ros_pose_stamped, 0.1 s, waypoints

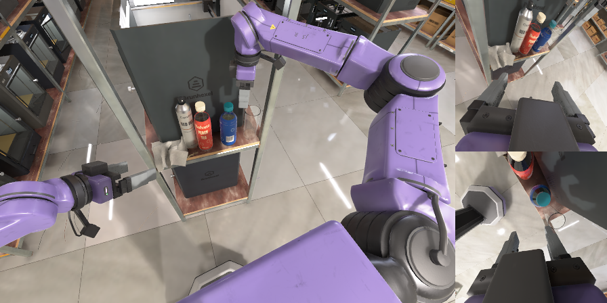R 560 -289 282, 0 0 -100, 86 -50 0, 56. L 441 77 261, 42 -69 -59, -70 -66 28, 94. Camera 116 -30 699, 53 -24 -81, -41 -91 0
right_pose: {position: {x: 0.5604, y: -0.2894, z: 0.2817}, orientation: {x: -0.867, y: -0.498, z: 0.001, w: 0.002}}
right_gripper: {position: 0.0560}
left_pose: {position: {x: 0.4414, y: 0.0766, z: 0.2608}, orientation: {x: 0.841, y: -0.293, z: 0.350, w: 0.291}}
left_gripper: {position: 0.0940}

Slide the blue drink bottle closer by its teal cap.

right_pose: {position: {x: 0.5879, y: -0.2775, z: 0.2676}, orientation: {x: -0.831, y: -0.557, z: 0.001, w: 0.001}}
left_pose: {position: {x: 0.4418, y: 0.0830, z: 0.2404}, orientation: {x: 0.798, y: -0.324, z: 0.391, w: 0.324}}
